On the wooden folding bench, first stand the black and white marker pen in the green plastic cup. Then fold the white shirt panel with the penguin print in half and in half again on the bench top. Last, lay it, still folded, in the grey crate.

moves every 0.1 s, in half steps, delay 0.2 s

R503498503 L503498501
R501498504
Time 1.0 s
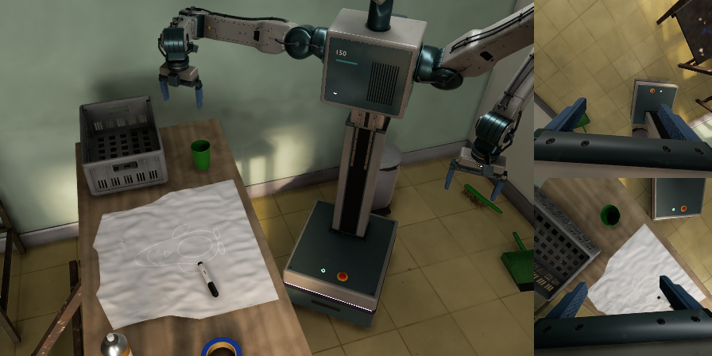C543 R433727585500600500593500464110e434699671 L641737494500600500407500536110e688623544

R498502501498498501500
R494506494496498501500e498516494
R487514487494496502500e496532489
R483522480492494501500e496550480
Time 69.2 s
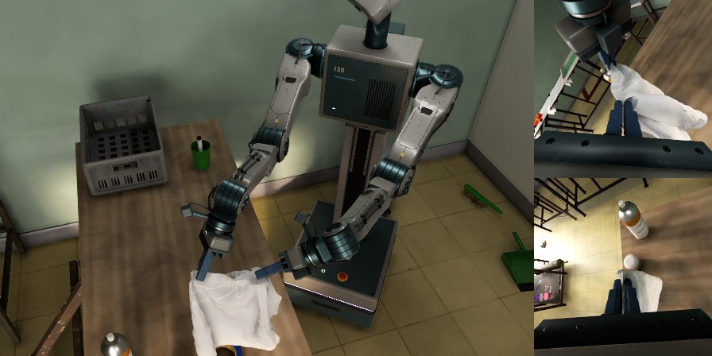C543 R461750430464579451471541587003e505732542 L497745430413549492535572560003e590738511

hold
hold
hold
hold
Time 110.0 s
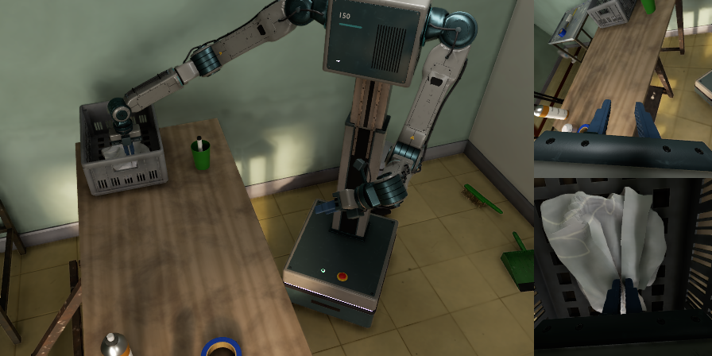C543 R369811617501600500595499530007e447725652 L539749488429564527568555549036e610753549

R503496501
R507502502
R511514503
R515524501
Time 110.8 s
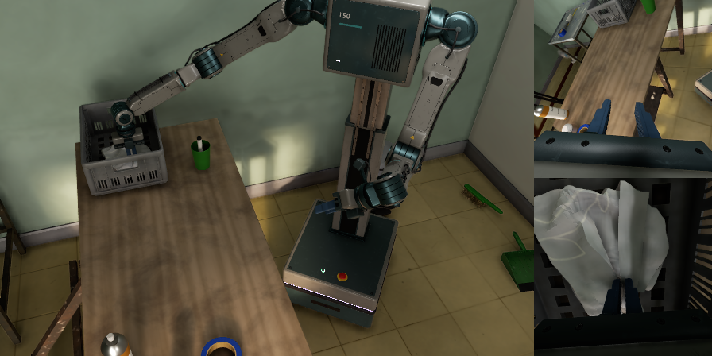C543 R371816617500600500595500530007e448727652 L539749488429564527568555549036e610753549

R504514499
R504506501500498500511
R503500501
hold
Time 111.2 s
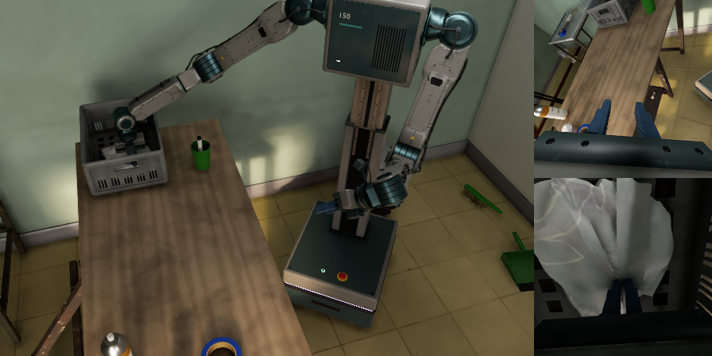C543 R371820616500600500595500530007e449729648 L539749488429564527568555549036e610753549

hold
hold
hold
hold
hold
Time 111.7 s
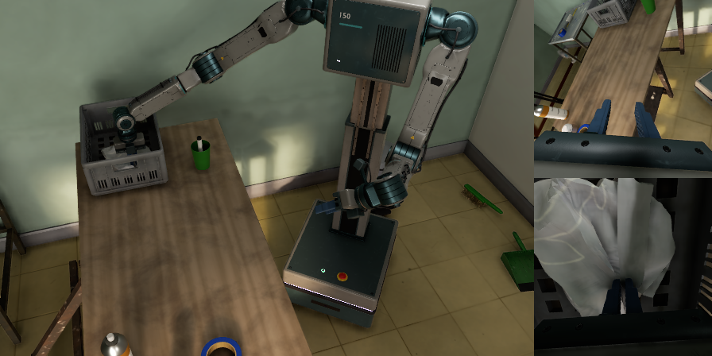C543 R371820616500600500595500531007e449729647 L539749488429564527568555549036e610753549

R504498501500500500512
R503498497
R503496495500500500511
R504496492
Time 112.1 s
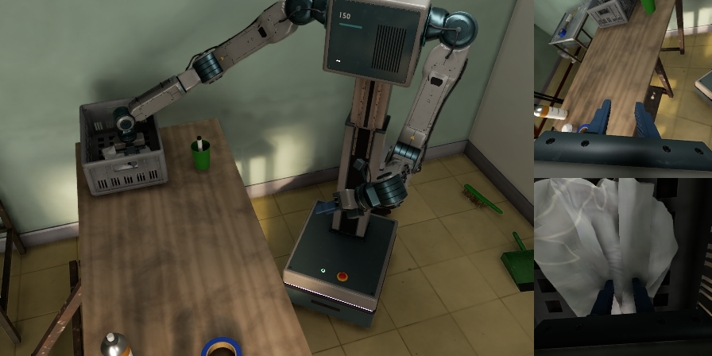C543 R371820616500600500595500531030e449729647 L539749488429564527568555549036e610753549

R504496492501500502512
R503496491
R503496491498500501512
R503496491
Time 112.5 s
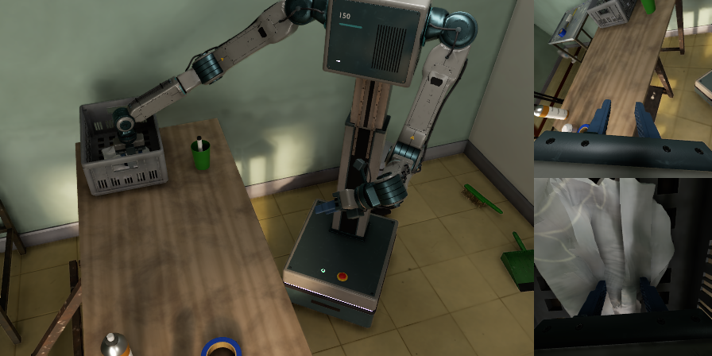C543 R371820615500600500595500531053e449729646 L539749488429564527568555549036e610753549

R503496491500500500511
R503496491
R503496491500500500512
R504496492
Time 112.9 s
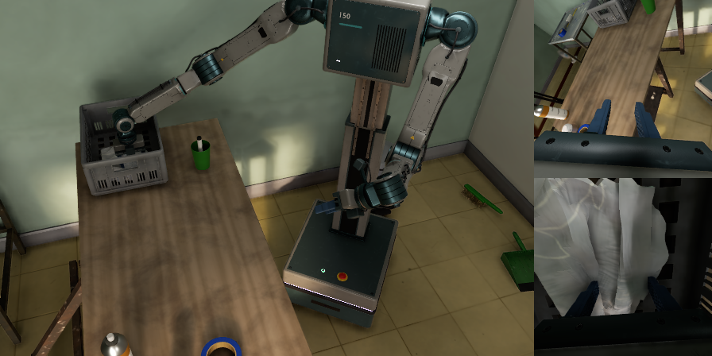C543 R371820613500600500595500531074e449729644 L539749488429564527568555549036e610753549

R504496492500500500511
R504496492
R503496491500500500512
R503496491
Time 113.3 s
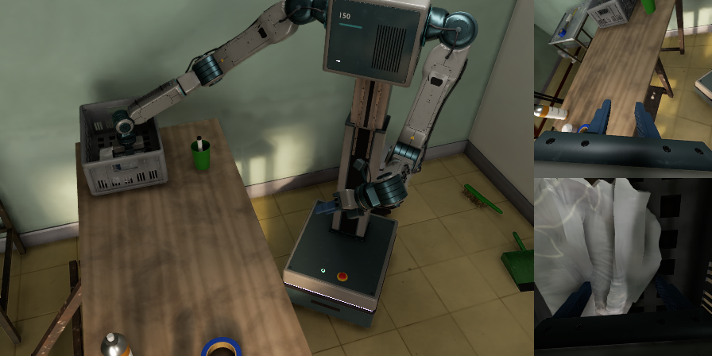C543 R371820611500600500595500531099e449730643 L539749488429564527568555549036e610753549

R503496491
R504496492
R504494494
R505492496
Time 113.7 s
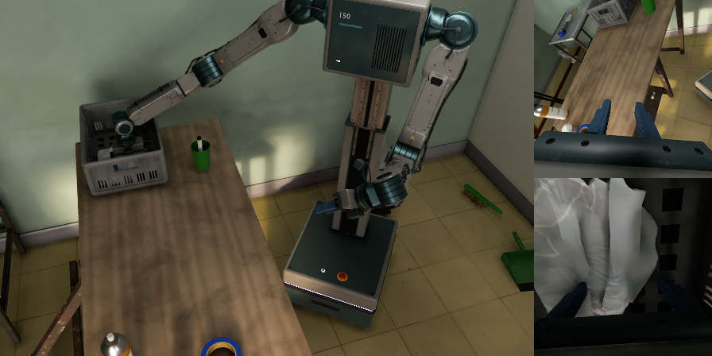C543 R371820609500600500595500531110e449730641 L539749488429564527568555549036e610753549

R504484499
R503470503
R502454506
R501440510
